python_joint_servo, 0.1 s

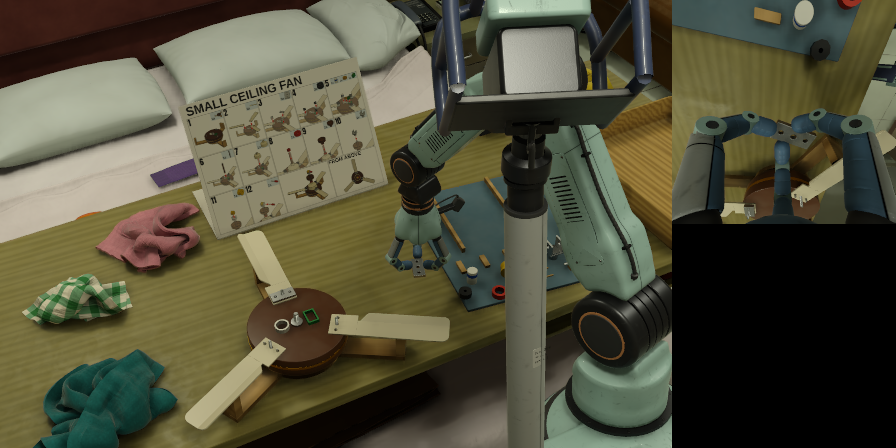R joints -16 20 116 -4 36 -133, 399 119 95, 0 -1 -100, -89 45 0, 22, tips 0 -18 131, 18 8 133, -18 8 133. Torso joints 266. Base. Camera -707 728 1290, 70 -28 -65, -42 -91 -6
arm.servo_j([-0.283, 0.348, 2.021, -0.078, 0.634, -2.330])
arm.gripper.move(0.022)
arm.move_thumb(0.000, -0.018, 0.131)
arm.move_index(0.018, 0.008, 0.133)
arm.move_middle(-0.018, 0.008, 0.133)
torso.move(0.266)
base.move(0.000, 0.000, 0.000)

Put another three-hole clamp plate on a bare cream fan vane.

arm.servo_j([-0.415, 0.362, 1.987, -0.092, 0.659, -2.172])
arm.gripper.move(0.007)
arm.move_thumb(0.000, -0.016, 0.130)
arm.move_index(0.009, 0.005, 0.128)
arm.move_middle(-0.009, 0.005, 0.129)
